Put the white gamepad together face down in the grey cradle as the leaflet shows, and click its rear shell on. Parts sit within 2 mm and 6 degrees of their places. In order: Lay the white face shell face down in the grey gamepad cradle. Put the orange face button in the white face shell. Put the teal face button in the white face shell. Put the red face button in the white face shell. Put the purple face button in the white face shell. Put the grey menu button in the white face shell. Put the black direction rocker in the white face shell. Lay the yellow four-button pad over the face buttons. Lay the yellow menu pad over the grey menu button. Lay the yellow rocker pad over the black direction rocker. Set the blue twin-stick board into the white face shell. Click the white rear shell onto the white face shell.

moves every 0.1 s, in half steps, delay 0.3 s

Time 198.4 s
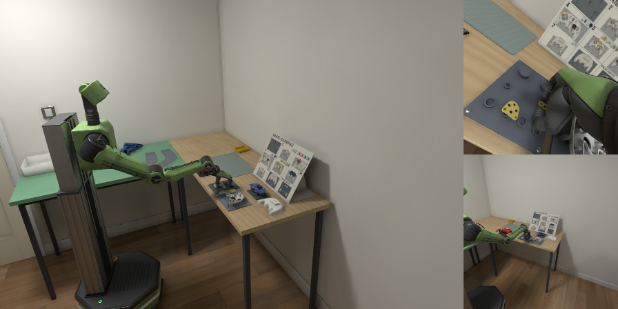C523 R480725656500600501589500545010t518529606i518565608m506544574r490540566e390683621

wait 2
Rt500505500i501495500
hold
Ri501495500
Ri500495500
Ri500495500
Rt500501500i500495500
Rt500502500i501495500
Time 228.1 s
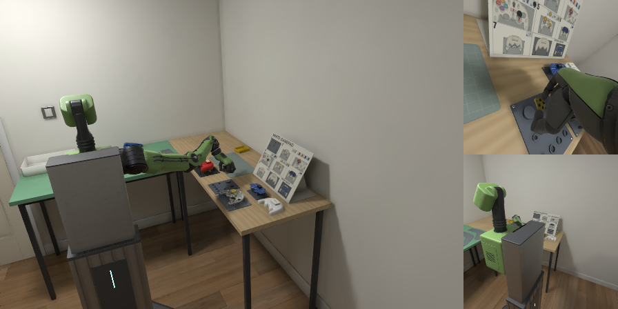C523 R484711677500600500588500453016t517525607i517566608m507544570r490540563e437665619

R497508499500502500500
R497518499502506499500
R497524497504510500500
R497526497504514500500
R499530498506514500500
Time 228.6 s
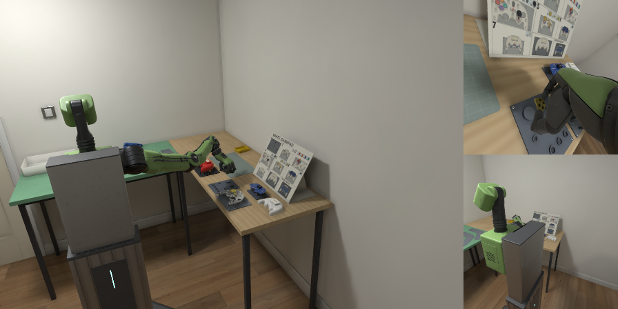C523 R485712677500600500588500452016t517525607i517566608m507544570r490540563e437665619

R499532498507512502500
R499530498504508500500
R500524500
R500516500500498500500
R500510500
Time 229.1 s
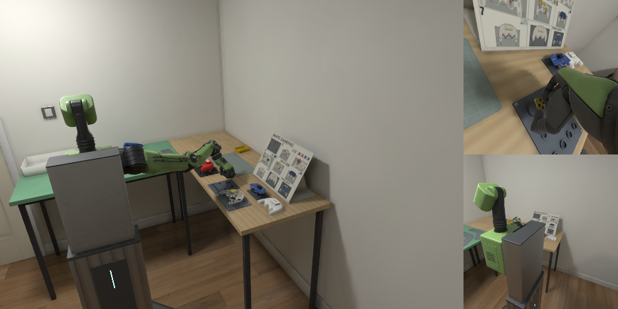C523 R485720677499600505582503442016t517525607i517566608m507544570r490540563e435665620

R500508500500498500500
R500506500
hold
hold
Ri500499500
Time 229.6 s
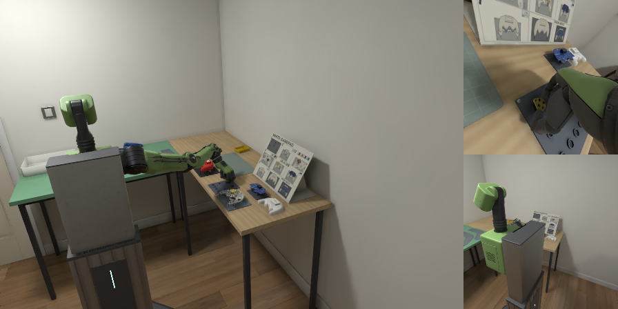C523 R485724677499600506582504443015t517525607i517566608m507544570r490540563e434666621

Rt499500500i500500501
Rt500498500i500502500
Rt500497500i500503500
R498502501t500495500i500505500
Rt500497500i499506500m500500502r500500501
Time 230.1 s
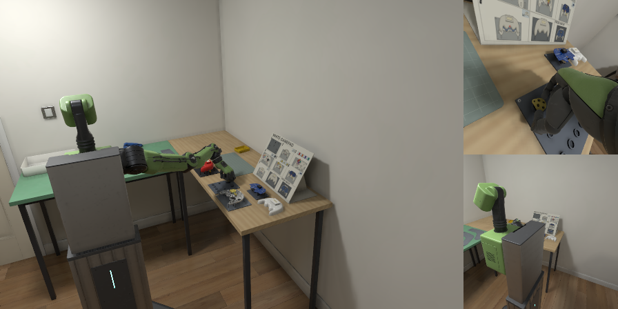C523 R485724677499600506582504443016t517525607i517566608m507544570r490540563e434666621

Rt500499500m500500503r500500502
hold
Rm500500502r500500502
hold
hold
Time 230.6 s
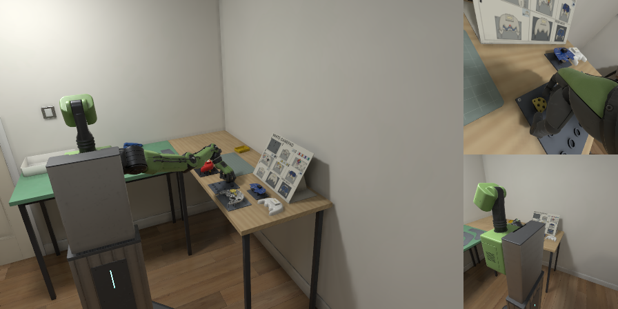C523 R484725677499600506582504443023t517520607i517573608m507544572r490540564e434666621

R500488500t499498500i500502500
R500476500497498499500
R500466500496494500500
R500460500493488498500
R500456500493488498500
R498456501496492500500
